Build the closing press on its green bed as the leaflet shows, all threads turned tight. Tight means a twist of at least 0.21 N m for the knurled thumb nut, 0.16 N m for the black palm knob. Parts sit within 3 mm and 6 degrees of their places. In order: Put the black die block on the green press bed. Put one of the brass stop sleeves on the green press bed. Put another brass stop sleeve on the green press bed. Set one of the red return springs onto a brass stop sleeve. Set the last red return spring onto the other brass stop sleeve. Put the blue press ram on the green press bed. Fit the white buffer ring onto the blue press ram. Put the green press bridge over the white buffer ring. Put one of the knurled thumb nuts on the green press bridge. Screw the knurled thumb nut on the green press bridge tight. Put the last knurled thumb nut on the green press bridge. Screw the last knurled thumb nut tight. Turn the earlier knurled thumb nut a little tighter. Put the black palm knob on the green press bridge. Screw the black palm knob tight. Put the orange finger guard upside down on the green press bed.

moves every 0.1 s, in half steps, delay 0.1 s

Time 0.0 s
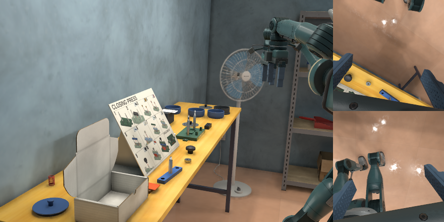C513 R616556665499600500498500600110e670509718 L604548597500600499503499400110e617504524

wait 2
R500500502500502500500
R499500506500504500500
R498502508498508501500
R500502510498510501500e513506505
R499502514498512501500e517504504
R498502516496516501500e519506505
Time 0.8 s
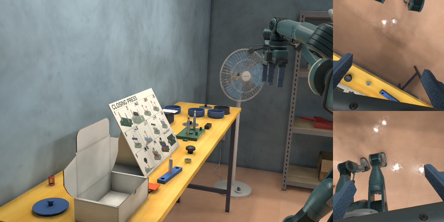C513 R616557667499600499503501600110e671510719 L604548597500600499503499400110e617504524

R497504520496518501500e519510507
R499506522493520502500e520518509
R499506522493522502500e522518510
R498508524493526502500e522520510
R496510524492526500500e520522509
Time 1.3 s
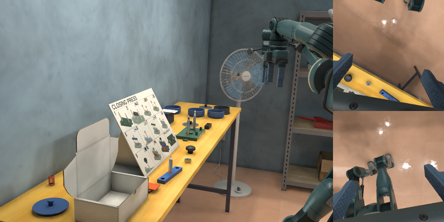C513 R615558673496600494522507597110e678514722 L605548597500600499503499400110e617504524

R496512524490528500500e520526511
R496516524490528500500e520530511
R497518522488528499500e520532511
R495520519488528499500
R494522517486528499500e514536510
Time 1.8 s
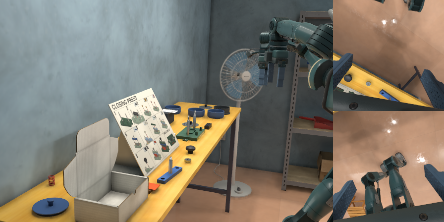C513 R614562679494599485546516587110e682523725 L604548597500600499503499400110e617504524

R493526513486528497500e508538510
R491528510486528497500e504540509
R490528506487526495500e500544510
R488530499485524494500e494546509
R484532496487522493500e488540507
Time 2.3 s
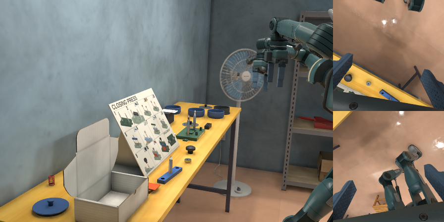C513 R613568682492596475565524572110e684531727 L604548597500600499503499400110e617504524

R483530492488520491500e484536506
R482530488490520491500e480532505
R481530483492520492500e476530505
R482530481492518490500e472526504
R480528481494516490500e468522503
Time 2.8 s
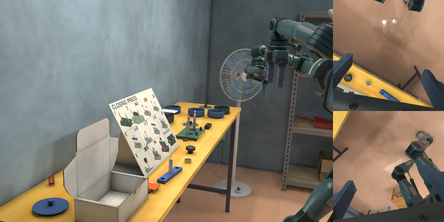C513 R608576680493594466579526555110e679540728 L604548597500600499503499400110e617504524

R480526481496514491500
R480524479500512490500
R482524481502512490500e461512499
R481522483504514491500e466496496 Le500496500
R481518487506514491500e468486496 Le500500500
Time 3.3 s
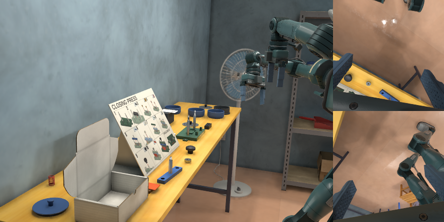C513 R603583674498594465588519544110e670545728 L604548597500600499503499400110e617504524

R480516489509516490500e465484493
R480518491513518489500e461478492 Le500502500
R480514497514516491500e467474492
R487512503514514495500e477478492
R488510507514514495500e481474493
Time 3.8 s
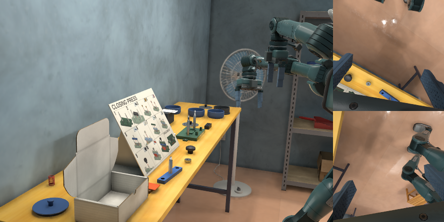C513 R599587672501596472594509533110e662541726 L604548597500600499503499400110e617504524

R489508512514514495500e485474494
R488504514513514497500e483474492
R490504516515514497500e491476496
R491502520515514499500e491474494
R493500521513514499500e495476495
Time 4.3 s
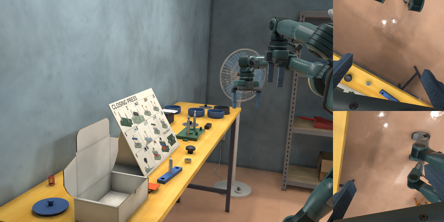C513 R596589675501599483598502522110e658535724 L604548597500600499503499400110e617504524

R495498521513514499500e497476495
R494498523513512499500e499476496
R495498521510512500500e501480496
R497498520508510500500e503482497
R498498518508508500500e501484496
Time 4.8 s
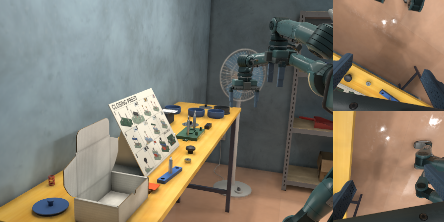C513 R594589680500600494599500510110e657529723 L604548597500600499503499400110e617504524

R499498514508508500500e499484496
R500498510506506501500e502492499
R498498508504504501500e500492498
R499500506
hold
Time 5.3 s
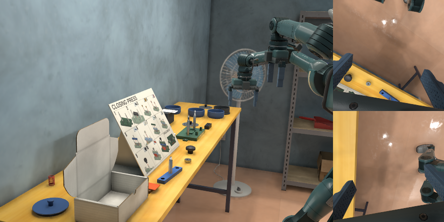C513 R594589684500600500600500504110e657526722 L604548597500600499503499400110e617504524

hold
hold
B506500496
B516499489
B529497481
B540496474
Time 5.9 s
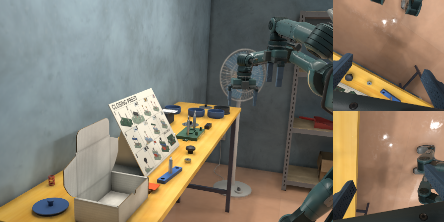C513 R593588685500600500600500503110e656525723 L603548598500600499502499400110e613504525

R498502501 B549495467
B557494462
B563493457
B567493455
B568493454
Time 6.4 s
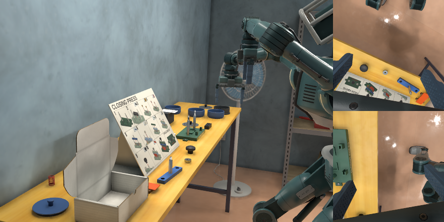C513 R578588700500600500600500490110e646525729 L577548612500600499489499401110e579504538

B567493455
B564493457
B559493460
B551494465
B543496471
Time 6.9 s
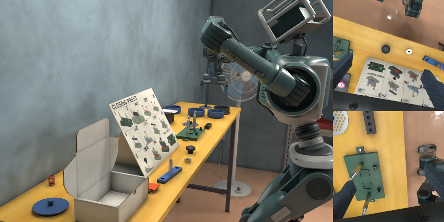C513 R562589721500600500597500475110e635525739 L547548634500600499474499404110e538504561

B532497478
B521498486
hold
hold
hold
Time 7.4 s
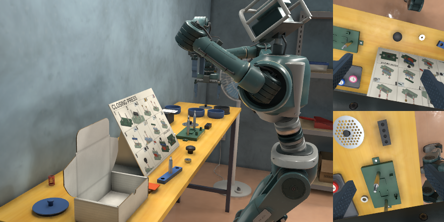C513 R556589732500600500595500468110e630525744 L535548646500600499467499406110e521504574

hold
hold
hold
hold
R502520509500500500460 L484498488499482498500
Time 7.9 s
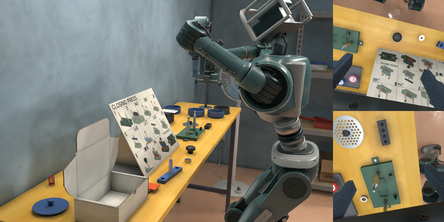C513 R557589731500600500595500468110e630525744 L536548646500600499467499406110e521504573

R506544518500500500460e506536508 L465494475499462494500
R509576531500502500460e510558511 L442490461500438492500
R511596540500502500460e514560510 L424486449499420487500
R514606545500502500460e511556507 L413484442501408486500
R512602542500502502468e509544504 L408484439503402486500
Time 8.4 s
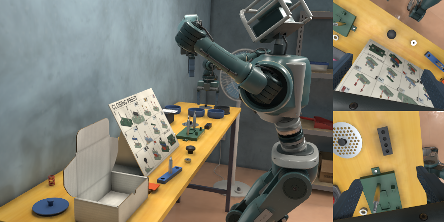C513 R558603737500600500594500467082e631535746 L525546638506600500507500400110e520505564

R510580533500502502500e503532503 L407484440505402487500
R506554524500502500500e501520502 L405482440509402488500
R503528511 L403482441511402490500
L401482441512400493500
L403484441512402495500
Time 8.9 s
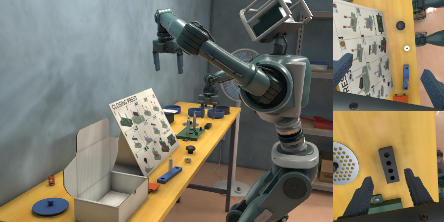C513 R561621745500600500594500466050e632542747 L501542622511598516582500443110e520507546

L401484441513402497500e516498450
L399482441515402499500e519494457
L398482438514402503500
L396482436513402505500
L396482436513402507500
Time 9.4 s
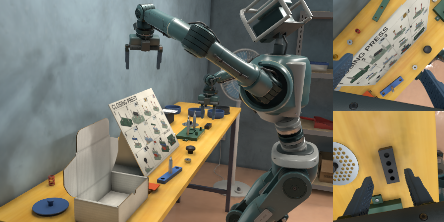C513 R561621745500600500594500466050e632542747 L475538606491595530596500529110e524507533

L402484437510406509500
L409484441508412510500
L429488454506432510500e505484512
L452492468502454507500
L477494484501476504500
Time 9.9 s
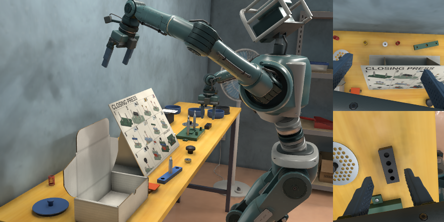C513 R561621745500600500594500466050e632542747 L451534590463591520547499588110e526505532

hold
L500500500
hold
R500502500
R501514502
R503530503
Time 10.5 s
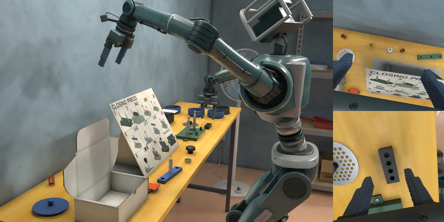C513 R561621745500600500594500466050e632542747 L448533587459590516537500593110e526504533

R505540503
R506544501
R504540501
R500532500
hold
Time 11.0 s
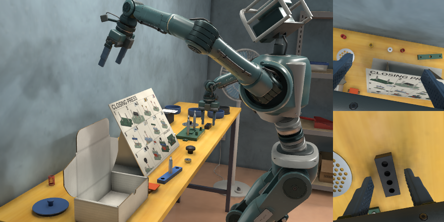C513 R562631746500600500594500466050e630544747 L448533587459590516537500593110e526504533

R500506500
hold
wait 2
R500500500500500502460
R500500500500500502460
R500500500500500500460
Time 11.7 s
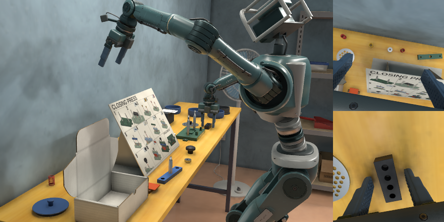C513 R562633746500600500594500466050e629544747 L448533587459590516537500593110e526504533

R500500500500500500460
hold
R500500500
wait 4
R500496500
R499480498
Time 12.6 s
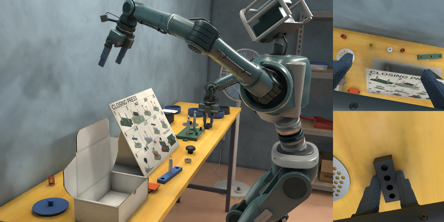C513 R562633746500600500594501466026e629544747 L448533587459590516537500593110e526504533

R498464489
R494458457 L500500500
R489460425500500498500
R487460402
R485462393
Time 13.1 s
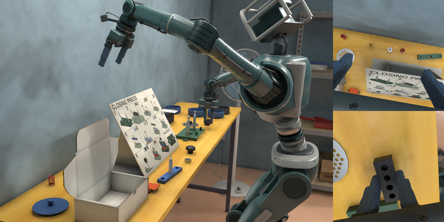C513 R561625737500600500594500466026e630543747 L448533588459590516537500593110e526504533

R481464390
R475468391500498500500
R454478402
R429492421
R413508458
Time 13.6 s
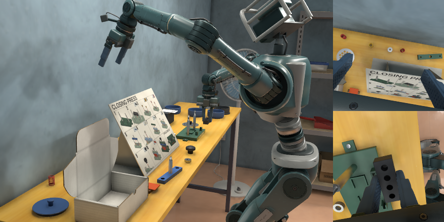C513 R554616709500600501594500467026e615540746 L448533588459590516537500593110e526504533

R410520488
R430522508e441504481
R452518513e464498487
R477510511e485500494
R493502504
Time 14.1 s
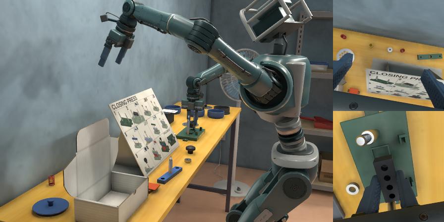C513 R534620705500600500594500466026e595539741 L448533588459590516537500593110e526504533

hold
hold
R505508505500500492500
R508518510500502482500
R508524508499502477500
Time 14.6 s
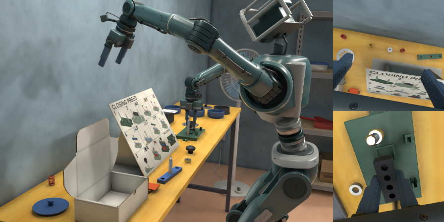C513 R535621706504600500594497466026e593540740 L448533588459590516537500593110e526504533

R503524503499500479500
R500518500499500487500
R498512500
R494506499
R490504498501500502500
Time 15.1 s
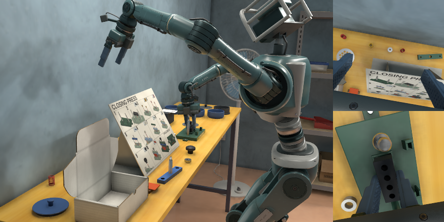C513 R535626707516599499593485466026e588542738 L448533588459590516537500593110e526504533

R493504496502500511500
R497506497501500521500
R497510497498500524500
R499510498499500522500
R499506498498500516500
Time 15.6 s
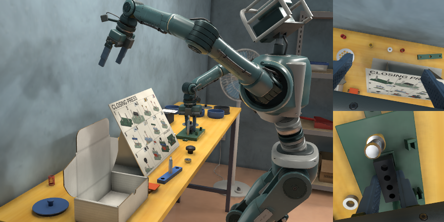C513 R535628707504600500594497466026e593543741 L448533588459590516537500593110e526504533

hold
hold
R497502497500500500529 L501510480500500500460
L503520455500498498460
L504532423499496498460
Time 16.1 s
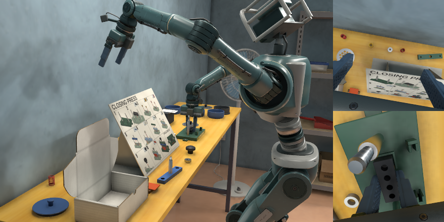C513 R535628707499600500594501466026e595543741 L448534587459590516537500593104e527505532

R500496500 L508542401499496498460
R502476500 L511548387499496498463
R502452507498502501500 L510550381499496498500
R512428526493508502500 L508552381498496500500e538544429
R525412549489514503500 L508552381498494500500
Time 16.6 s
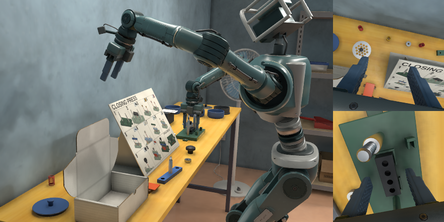C513 R535624707498600499594501465055e596542742 L451544561461591514534500594059e533514514

R532406561486516505500e590476520 L510550381499494498500
R532412561485516504500 L512550382e531564448
R525432549489514503500 L511552379499496498500e534562453
R516454535493510502500 L509554377499494498500
R508478518496506501500 L509550379499494498500
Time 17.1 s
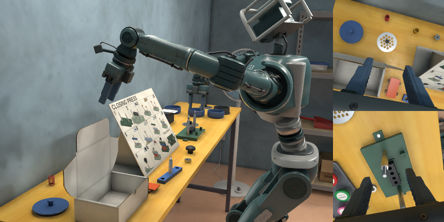C513 R542602721493599489588500453055e617537746 L454558530462592512530500595049e543528499

R502492507 L510552381499496498500
R500500500500500500500 L510554383498496500500
L509560387500496502500
L507570395501494504500
L508580401502494509500
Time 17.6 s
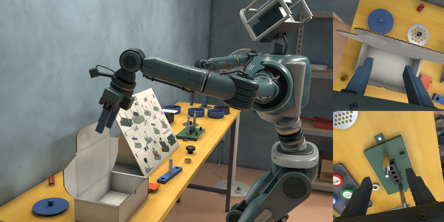C513 R543599723492599487587500451055e620537746 L457572499462592510527500596049e551539492

L507586403502492511500
L507584405501492513500
L503580402502494511500
L498576399501494506500
L494564406499496504500
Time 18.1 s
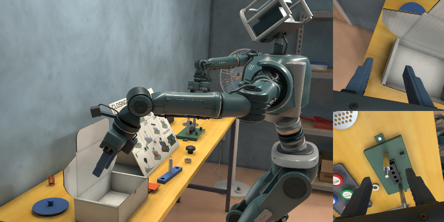C513 R543599723492599487587500451055e619537746 L459594474454588510521500598049e557546490

L495554419
L497542436500498502500
L498530458499498504500
L500524473
L504524474501498502500
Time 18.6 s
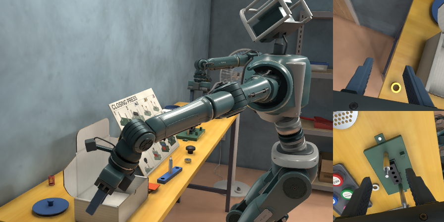C513 R543599723492599487587500451055e619537746 L459607455451587508519501598049e543545497

L503524478501498502500e458556539
L503520486499498506500e498516500
L509516496501496506500
L516516504502496509500
L517522508502496509500
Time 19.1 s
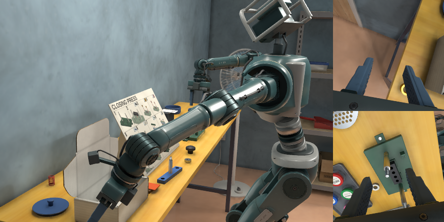C513 R543599723492599487587500451055e619537746 L461612450448585508516501599049e541550499

L516522510502496509500
L523522522503494511500
L530520536504492515500
L530516544504492517500
L526514543503494515500e572502476
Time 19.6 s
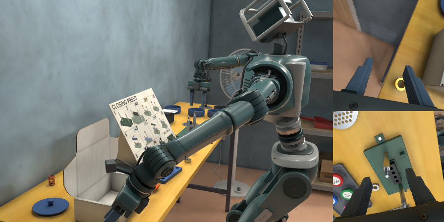C513 R543599723492599487587500451055e619537746 L467619456438578506510500599049e564549487

L522512536501496513500e549498485
L514508520502498507500e526496494
hold
hold
hold
